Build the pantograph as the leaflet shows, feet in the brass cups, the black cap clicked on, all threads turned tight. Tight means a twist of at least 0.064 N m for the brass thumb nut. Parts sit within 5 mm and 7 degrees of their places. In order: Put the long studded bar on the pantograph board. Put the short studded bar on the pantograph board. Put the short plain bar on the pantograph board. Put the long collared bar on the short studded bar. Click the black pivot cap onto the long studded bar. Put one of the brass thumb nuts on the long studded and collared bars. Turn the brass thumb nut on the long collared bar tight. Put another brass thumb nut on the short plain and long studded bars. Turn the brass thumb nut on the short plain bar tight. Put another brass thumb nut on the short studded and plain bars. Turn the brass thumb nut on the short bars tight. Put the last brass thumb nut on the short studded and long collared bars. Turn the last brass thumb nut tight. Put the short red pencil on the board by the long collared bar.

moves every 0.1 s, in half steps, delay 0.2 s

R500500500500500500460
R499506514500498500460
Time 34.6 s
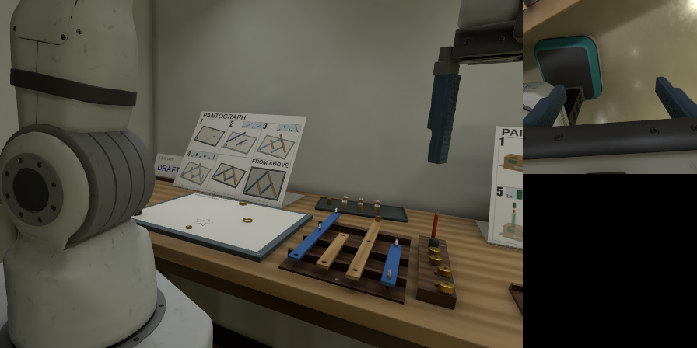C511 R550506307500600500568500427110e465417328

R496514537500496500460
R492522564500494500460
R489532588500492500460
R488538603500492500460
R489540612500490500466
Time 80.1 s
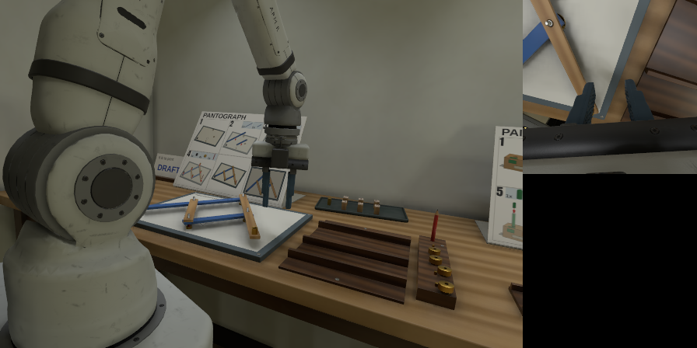C511 R518544403499600501600501493036e476421352

R625502467499494497500
R625500465499494497500
R627502466499494497500
R625502465499494497500
R623506466498494499500
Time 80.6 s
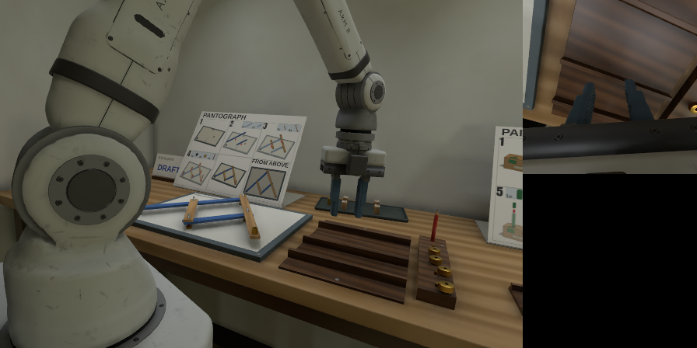C511 R551544394499600500600501498036e493428354

R619512469500494500500
R600522475501496498500
R567530481499496497500
R536526490
R514514497
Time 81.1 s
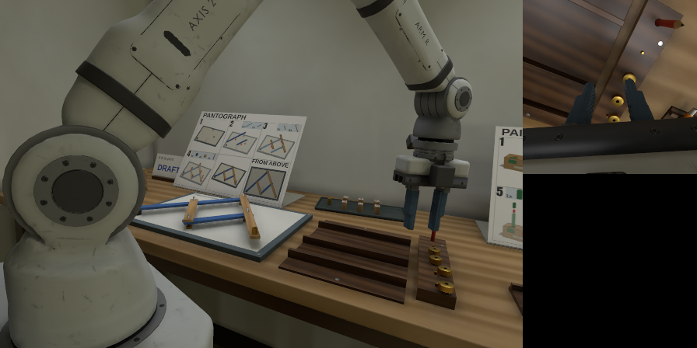C511 R582548386499600500600501504036e512438355

R504502500
hold
R500500500
R500508500
R500518500
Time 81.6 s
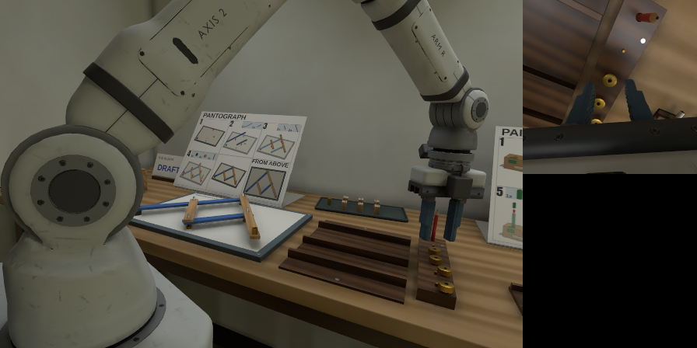C511 R584550385500600500600500504036e513439355

R499526502
R499526502
R500520500
R500514500
R500506500
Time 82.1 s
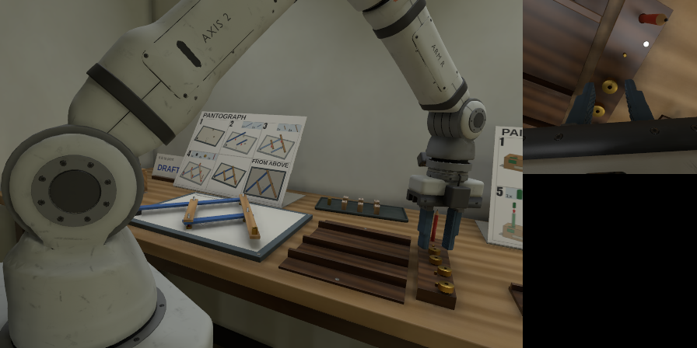C511 R584556385500600500600500504036e516442356

R500502500
hold
hold
R500498500502500501475
hold
R500500500500500500500
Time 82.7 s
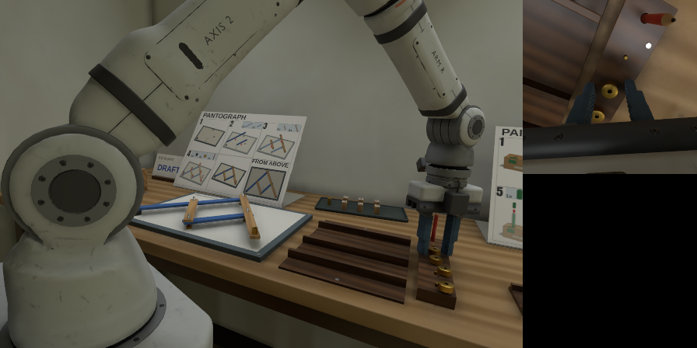C511 R584557385500600500600500504035e516442356

R500500500
hold
hold
R500494500
R500484500
R494466504500492500500
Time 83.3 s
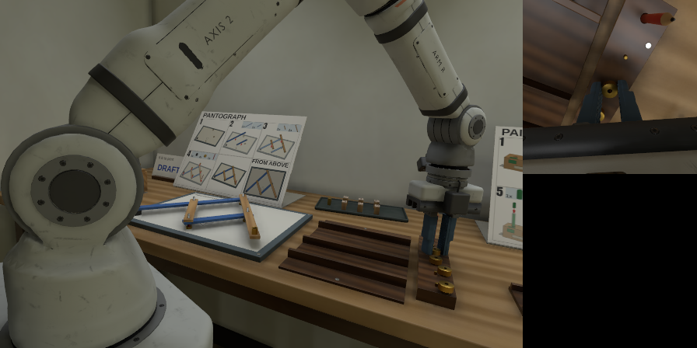C511 R584556385500600500600500504019e516442356

R482452514500476500500
R457450533500456500500
R429460556500436500500
R410476572500424500500
R402490580500422500500
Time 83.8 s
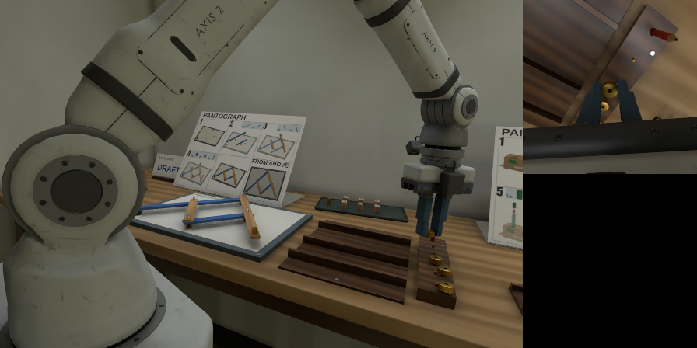C511 R578546390500600500596500528019e506435357

R400498579499424502500
R400500579501424503500
R400498579502424501500
R400500581502424501500
R401500582500424500500
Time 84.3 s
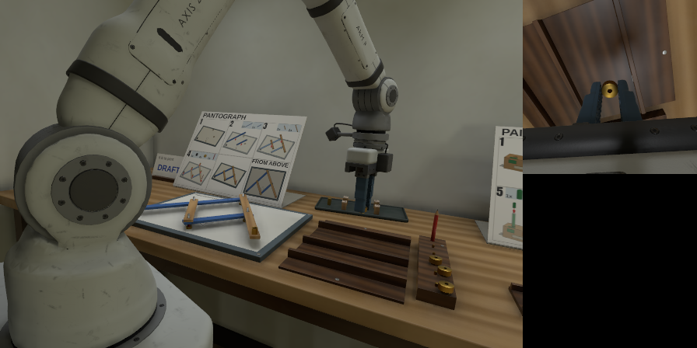C511 R551544412500600500552500585019e492430364

R401500582499424502500
R402500580501424503500
R402500580501424503500
R401500582502424501500
R400500581502424501500
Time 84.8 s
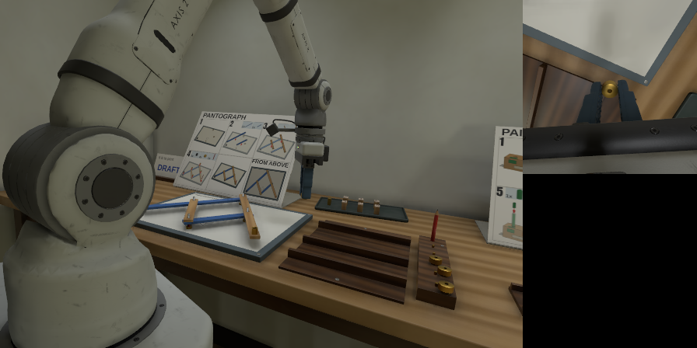C511 R524544434500600500482500598019e481430373

R402500580500426500500
R407500578499428502500
R420500567501438503500
R440500549502454501500
R463500528502472501500
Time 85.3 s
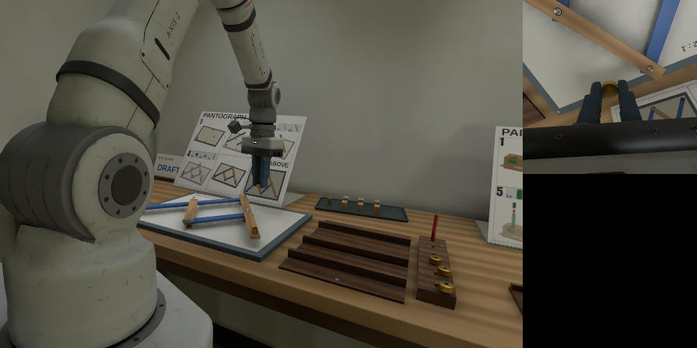C511 R495544457500600500420501560019e472434383

R486500514
R499498504500498500500
hold
R500500500500500500500
R502508501
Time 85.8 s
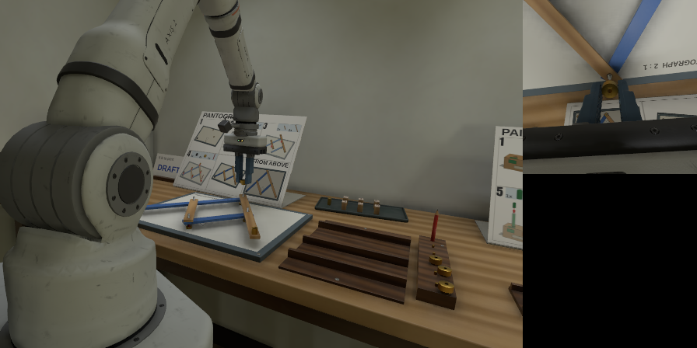C511 R490544460501600500413500549019e470435385

R502520501
R501526498
R501524498
R500518500
R500516500
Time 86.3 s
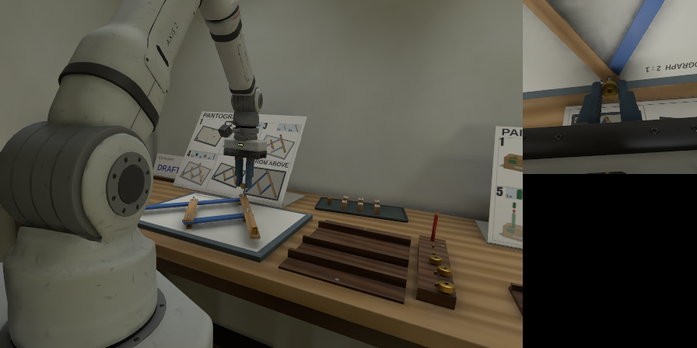C511 R491548460500600500413500549019e471436387

R500514500
R500510500
R500506500
hold
hold
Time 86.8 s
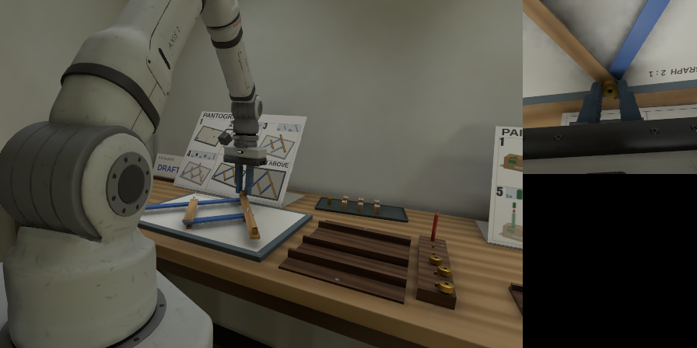C511 R491552461500600500413500549019e471437389

R498504499500550500500
R498504499500600500500
R498504499500616500500
R498504499500618500500
R498504499500620500500
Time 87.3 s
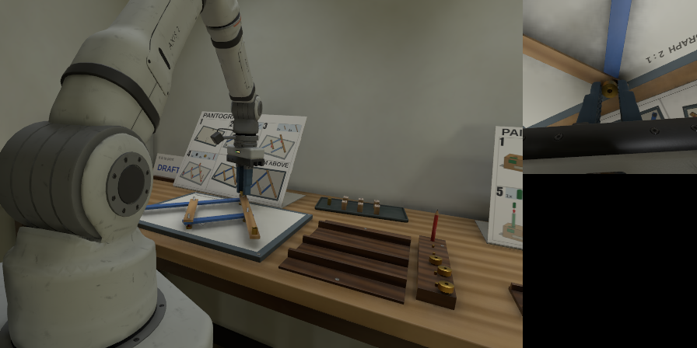C511 R491552461500600500464500593019e471437389

R498504499500620500500
R498502499500620500500
R500502500500620500500
R500502500500618500500
R500502500500618500500
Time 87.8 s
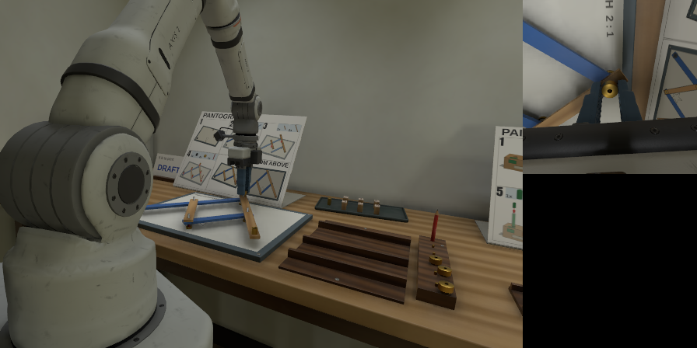C511 R491552461500600500560500580019e471437389

R500502500500620500500
R500502500500620500500
R500502500500620500500
R500502500500620500500
R500502500500620500500
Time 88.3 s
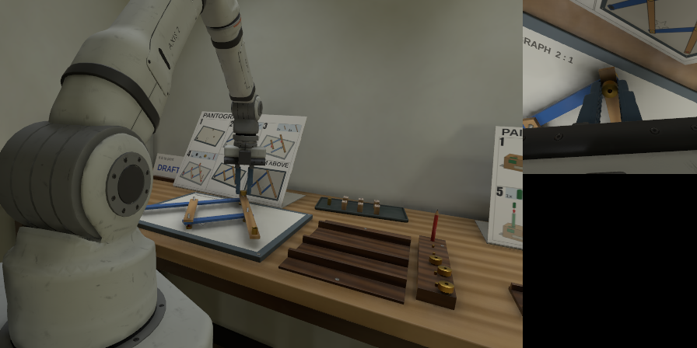C511 R491552461500600500596500471019e471437389

R500502500501620498500
R500502500501620498500
R500502500500618500500
R500502500502618501500
R500502500500620500500
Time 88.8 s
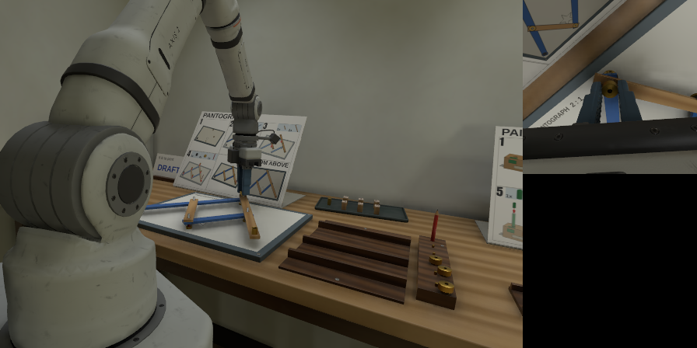C511 R491552461500600500527500404019e471437389

R500502500500620500500
R500502500500620500500
R500502500501620498500
R500502500500618500500
R500502500500618500500
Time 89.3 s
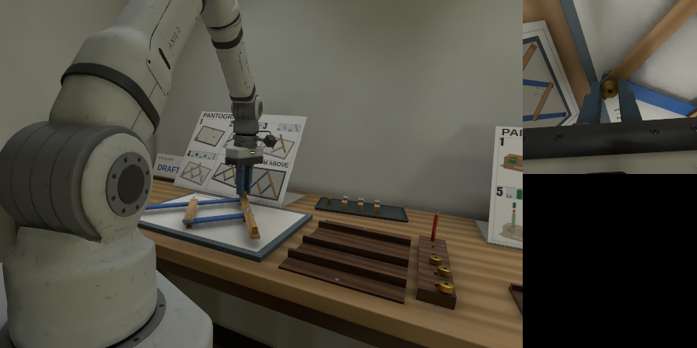C511 R491552461500600500418500443019e471437389

R500502500500610500500
R500502500500570500500
hold
hold
hold
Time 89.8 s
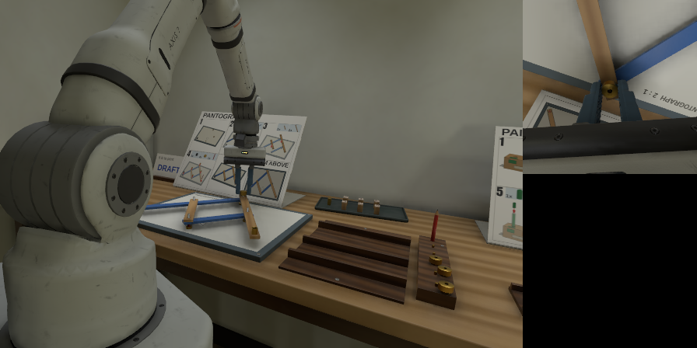C511 R491552461500600500400500503019e471437389

R500502500500500500510
R500502500500500500508
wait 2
R499498497500472500500
R499498497500426500500
R500500500500394500500
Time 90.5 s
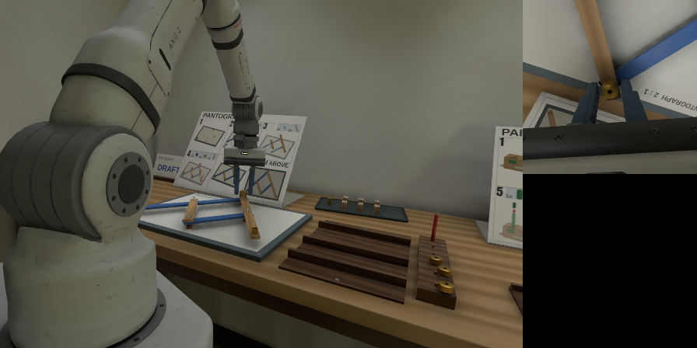C511 R491552461500600500400500501027e471437389

R500500500500382500500
R500500500500382500500
R500498500500382500500
R500500500500382500500
R500500500500382500500
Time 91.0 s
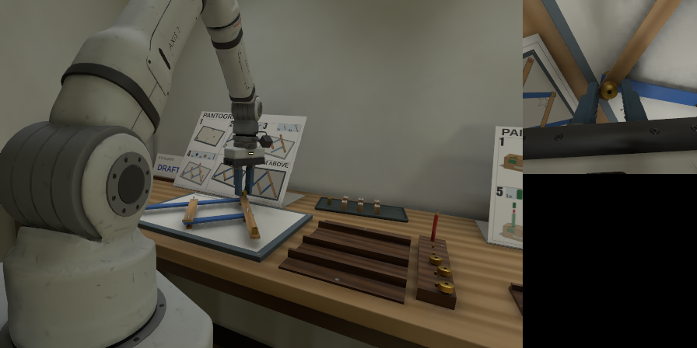C511 R491552460500600500446500416027e471437389

R500500500499382502500
R500500500499382502500
R500500500500382500500
R500498500500380500500
R500498500500380500500
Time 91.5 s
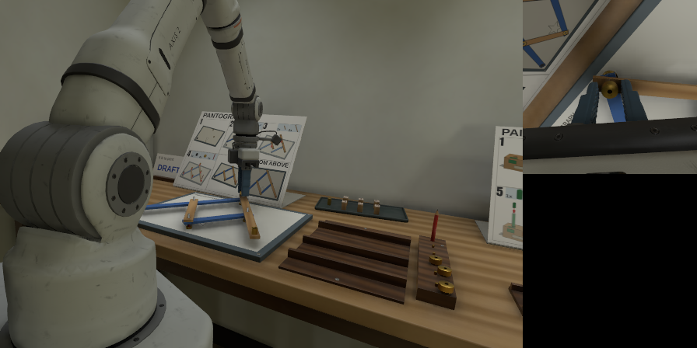C511 R491552461500600500561500421027e471437389

R500500500500382500500
R500500500500382500500
R500500500500382500500
R500500500500382500500
R501500498500382500500
